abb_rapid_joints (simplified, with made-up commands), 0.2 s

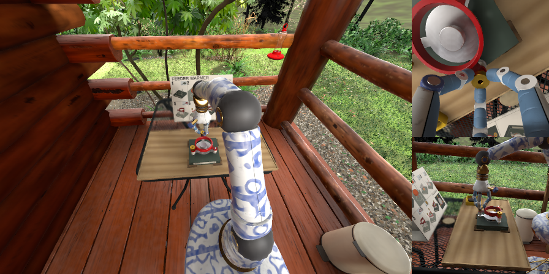R joints -7 28 -1 87 0 65 -8, 556 56 843, 1 -1 -100, 97 26 0, 21, tips 0 -18 147, 16 9 146, -16 9 146. Torso joints 353. Camera 19 137 1378, 67 -12 -73, -18 -98 0
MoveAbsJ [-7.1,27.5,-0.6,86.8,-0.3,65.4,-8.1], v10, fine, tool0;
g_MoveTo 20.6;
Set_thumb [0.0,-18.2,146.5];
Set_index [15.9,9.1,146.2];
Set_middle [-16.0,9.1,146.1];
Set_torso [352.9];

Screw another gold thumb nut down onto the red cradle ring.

MoveAbsJ [-11.4,27.3,-6.5,87.1,2.8,64.9,19.6], v150, fine, tool0;
g_MoveTo 6.0;
Set_thumb [0.0,-9.1,142.5];
Set_index [3.3,3.7,140.2];
Set_middle [-4.9,2.1,140.0];
